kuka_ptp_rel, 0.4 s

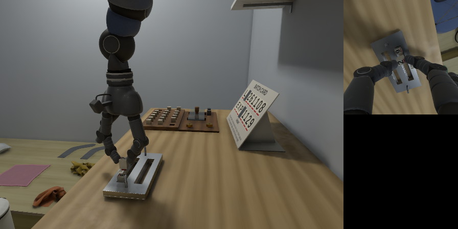R joints 93 123 -124 131 -66 -22 27, 173 -636 876, 0 0 -100, 40 92 0, 63, tips 0 -18 176, 15 17 178, -15 118 160. Torso joints 836. Base. Camera -298 -848 1122, 94 18 -27, 19 -98 -1

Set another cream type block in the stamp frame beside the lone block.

PTP_REL {A1 0.14, A2 -0.14, A3 -0.94, A4 -0.44, A5 0.85, A6 -0.32, A7 -0.02}
GRIP(47.8)
